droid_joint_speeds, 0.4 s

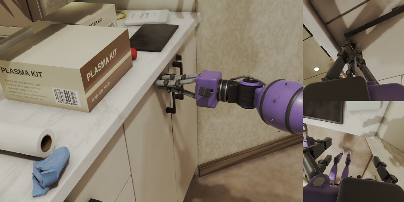R joints 110 55 -62 84 -89 100 -126, 652 -96 1042, 0 0 -100, 0 -100 0, 128. L joints 30 42 -26 98 -67 -35 4, 674 243 824, 100 0 0, 0 21 -98, 8. Torso joints 417. Camera 346 1060 1322, 36 -77 -53, -93 -37 -9

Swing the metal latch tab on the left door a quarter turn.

[0.00, 0.00, 0.00, 0.00, 0.00, 0.00, 0.00, 0.00, 0.01, 0.00, -0.01, 0.00, 0.00, -0.02, -0.08, 0.84, 0.000]
